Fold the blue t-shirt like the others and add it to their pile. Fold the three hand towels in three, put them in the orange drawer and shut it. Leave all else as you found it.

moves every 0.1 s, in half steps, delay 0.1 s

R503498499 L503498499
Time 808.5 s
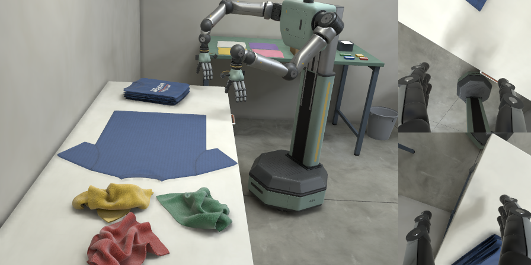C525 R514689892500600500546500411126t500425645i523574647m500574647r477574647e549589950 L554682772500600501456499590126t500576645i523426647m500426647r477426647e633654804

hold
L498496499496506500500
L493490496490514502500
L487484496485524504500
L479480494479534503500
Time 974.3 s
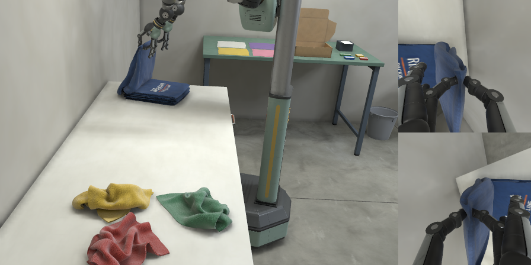C525 R440630865441579516576561480002t500496643i523589640m500516645r477578645e520530903 L427631815441579516424439520003t500505644i523422645m500485645r477422645e474533739

R537526490e501532512 L537524490501500502500
R537528490e501536512 L537526490
R535528491501500502500 L533528491
R529524492 L529526492
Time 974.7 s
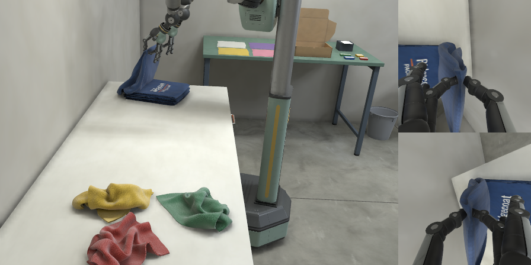C525 R447636862440579516576562480002t500496643i523589640m500516645r477578645e521536905 L434636813440578516424438520003t500505644i523422645m500485645r477422645e474536739

R523520492 L525520493
R519516493 L519514493501500502500
R515510496 L513510494
R508504498
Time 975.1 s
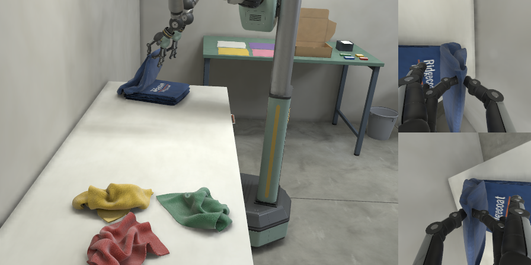C525 R452641861440578516575562480002t500496643i523589640m500516645r477578645e520539905 L439641811439578516425437520003t500505644i523422645m500485645r477422645e474539739

R504500499501500502500 L504500499
hold
L504498499
hold
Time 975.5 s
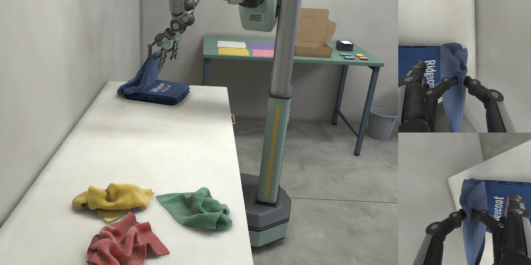C525 R453642861439578516575563480002t500496643i523589640m500516645r477578645e520540905 L440642811439578516425437520003t500505644i523422645m500485645r477422645e473540739

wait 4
R506502498 L506502498
R512506497 L512508497
R519514495 L519514495e498508509
R523518494501500502500 L523518492501500502500e497510511
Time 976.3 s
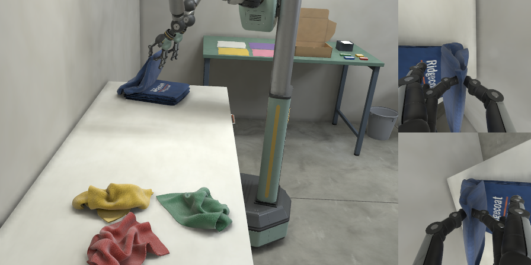C525 R455644860439578516575563480002t500496643i523589640m500516645r477578645e520541905 L442644811439578516425437520003t500505644i523422645m500485645r477422645e473540740

R529524492 L527524491
R532528489e499532502 L533528491501500502500
R534534489502500501500e505546509 L534532489
R535534491e503544505 L534534489501500502500e498532507
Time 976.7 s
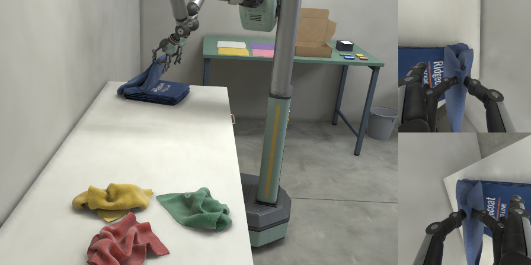C525 R461650858438577516575564480002t500496643i523589640m500516645r477578645e520547906 L448651809439577516425436520003t500505644i523422645m500485645r477422645e473544742

R537536492501500502500e500534500 L537536490e499548496
R539536490e499530496 L539536490e501558489
R534530489 L535530491e502544491
R536534488 L536536486e502534501
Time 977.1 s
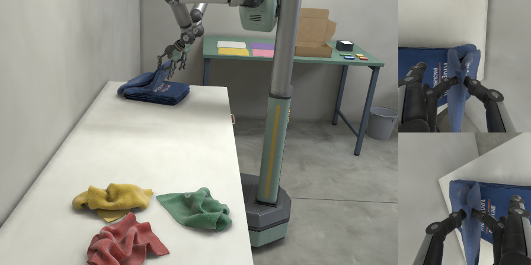C525 R467657857438577516574564480002t500496643i523589640m500516645r477578645e520553906 L454657807438577516426436520003t500505644i523422645m500485645r477422645e473552741

R537536490e505540505 L534536489
R535536491e513550511 L535534491
R535538493e510542506 L535536493
R533536491 L535536491e508540498
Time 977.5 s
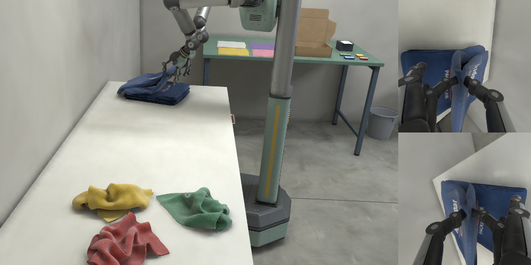C525 R474665855438577517574564480002t500496643i523589640m500516645r477578645e521561906 L461666805438577517426436520003t500505644i523422645m500485645r477422645e474559742

R532536489 L532536489e510550485
R532536489 L532538487
R532536489 L532538489
R533538491 L531538492
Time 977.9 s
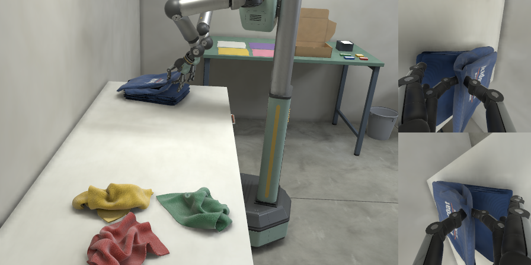C525 R482674852438577517574564480002t500496643i523589640m500516645r477578645e521569904 L469675803438577516426436519003t500505644i523422645m500485645r477422645e476570741

R531540492500498500500 L531538492
R527536491 L527536493
R521530492 L521530492
R519526493 L519526493
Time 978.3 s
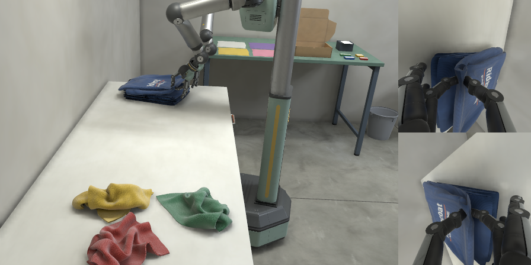C525 R487682851438577516574564481002t500496643i523589640m500516645r477578645e520572901 L473682801438577516426436519003t500505644i523422645m500485645r477422645e477574743

R515518496 L515518496
R512512497 L512512497
L506506498
hold
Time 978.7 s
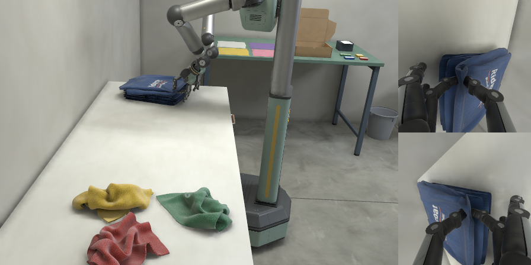C525 R489686850438577516574564481002t500496643i523589640m500516645r477578645e519575898 L476687801438577516426436519003t500505644i523422645m500485645r477422645e478577745

R502498499
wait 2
Rm500466481 Lt500476485
Rt500510493i500503498m500476489r500507497 L504498499t500488492i500494497m500526487r500494497
R504498499t500487500i500504497m500498499r500517491 Lt500511499i500483490m500503498r500484491
Rt500476502i500511491m500515502r500519489 Lt500524501i500482489m500485501r500484491
Rt500472501m500519502r500516490 Lt500527500m500480501r500483489
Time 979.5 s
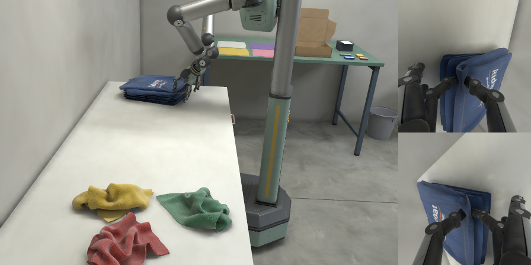C525 R489686850438577516574564481004t500493643i523591639m500515645r477584642e519575898 L476687801438577517426436519004t500508644i523417643m500485645r477417642e478577745

Rt500472501i500510492m500520502r500511492 Lt500527500i500488491m500478501r500487490
Rt500485500i500507494m500509500r500507494 Lt500514500m500490501
Rt500494500i500506495 L502498499t500506500m500498500
Ri500504496m500502500
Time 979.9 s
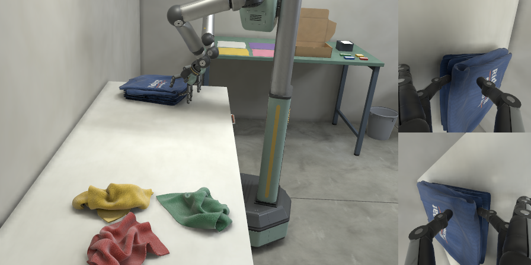C525 R489686850438577516574564481050t500465645i523599633m500533647r477600631e520575898 L476687800438577517426436519051t500535645i523399631m500466646r477399631e478577745

Rt500501500m500501500 L504498499t500499500
R504500499 L506498498
R506500498i500503497 L506498498
R507498496m500500501 L506498498
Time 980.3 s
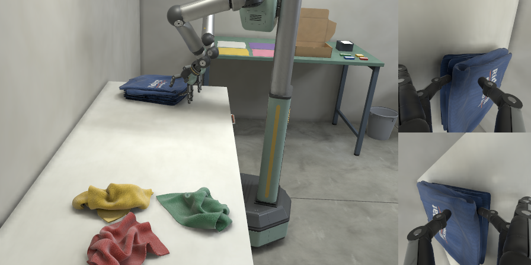C525 R489686850438577516574564481051t500465645i523600632m500534646r477603629e520575898 L476687800438577517426436519051t500535645i523398630m500467646r477397629e478577745

Ri500504496m500499500 L506498498
R506498498i500504496m500499500 L506500498
R506498498 L506500498
R506498498 L506498498
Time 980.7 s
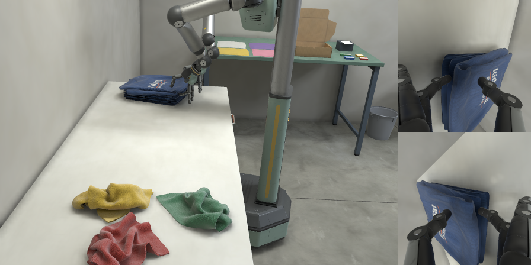C525 R490686850438577516574564481051t500465645i523600632m500533647r477603629e520576898 L477687800438577517426436519050t500535645i523398630m500467646r477397629e478578745

R506498498 L506498498
R506500498 L506498498
R506500498 L506498498
hold
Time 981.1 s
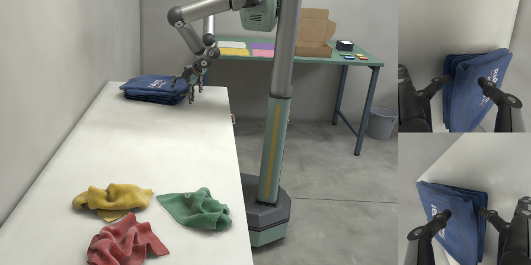C525 R491686850438577516574564481051t500465645i523600632m500533647r477603629e520576898 L478687800438577517426436519050t500535645i523398630m500467646r477397629e478578744

R508494498 L508494498
R514490496 L514490496
R521486494499500498500 L521486494499500498500
R527484493499500496500 L527484493499500496500
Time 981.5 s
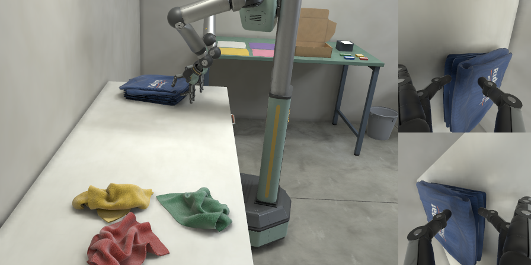C525 R493685849438577516574564481051t500465645i523600632m500533647r477603629e522577900 L480685799438577516426436519050t500535645i523398630m500467646r477397629e479580742

R527480493498500494500 L525480493498500494500e510516477
R521476494498502494500 L522476496498500494500e510516475
R515472496498502492500 L518472497498500492500e511516472
R513472494497500490500 L514472498498500492500
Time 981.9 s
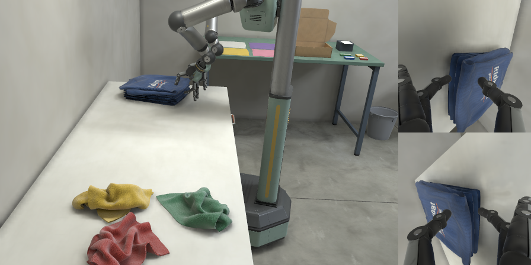C525 R498681848441579515577561480051t500465645i523600632m500533647r477603629e526580904 L484682798441579516423439520050t500535645i523398630m500467646r477397629e480583737

R512470497497500490500 L512470497497500490500
R512470497497500488500 L510468497497500488500
R508468498498500486500 L508468498497500488500e493484504
R505466497498500486500 L506466498496498486500e484464517
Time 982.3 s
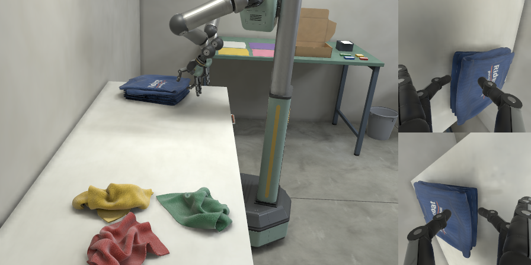C525 R500675847447584513581554479051t500465645i523600632m500533647r477603629e533584910 L487675798448584514419446521050t500535645i523398629m500467646r477397629e481585732

R503468497497502488500 L504468499494498487500e479458516
R502472499497502488500e482474496 L502472499497500488500e486456508
R502478499499500490500e481470497 L502478499497500490500e486464504
R501482498500500492500e483474498 L502482499498500492500e491470504
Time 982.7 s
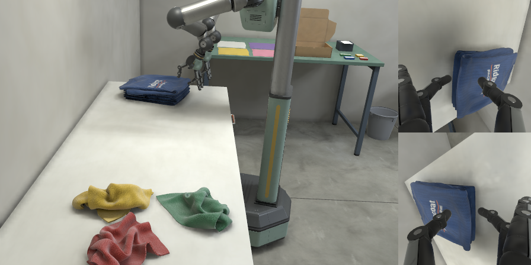C525 R501669847456589511586546477051t500465645i523600632m500533647r477603629e532583909 L488669798456589512414454523050t500535645i523398629m500467646r477397629e478577735

Re489486499
hold
hold
R502498499
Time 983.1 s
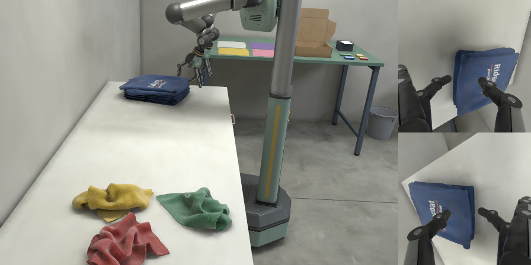C525 R501667847459591511588542477051t500465645i523600632m500533647r477603629e530579909 L488667798459591511412458523050t500535645i523398629m500467646r477397629e477573735

L501498498
R499496504498504501500e502488508 L497496495499496498500e495490495
R495494512496508499500e502478514 L491494490501492498500e495478491
R491492521495510497500e503468518 L483492484503488497500e493468481
R486490526495514497500e504460522 L478490479505486495500e494470469
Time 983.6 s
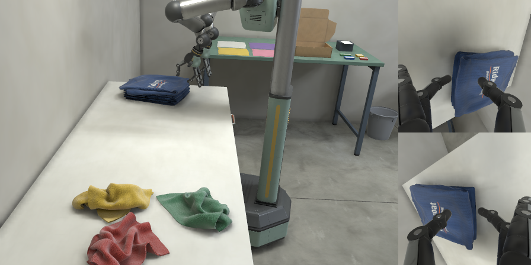C525 R499666850461591511587541472051t500465645i523600632m500533647r477603629e530575911 L485666795460591510411459518050t500535645i523398629m500467646r477397629e476569733

R482488534493518498500e507456525 L471488477507482494500
R479486537491522498500e517464533 L464486472506478492500
R474486544489526497500e528474536 L458484468508474492500
R471484547488528495500 L454482467508472492500
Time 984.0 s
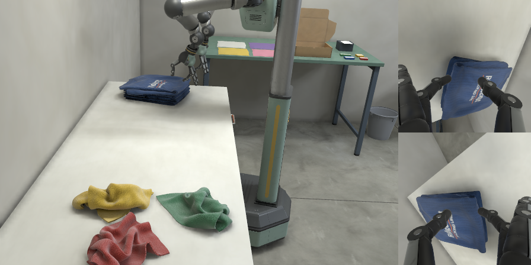C525 R495664857464592511583538458051t500465645i523600632m500533647r477603629e531569915 L478664791463593508407463504050t500535645i523398629m500467646r477397629e476565726

R468484550488528495500 L452484467508472492500
R468484550486530495500 L452484469510472489500
R468486550486530495500 L452484469510470489500
R465486549489530497500 L451486470508470492500
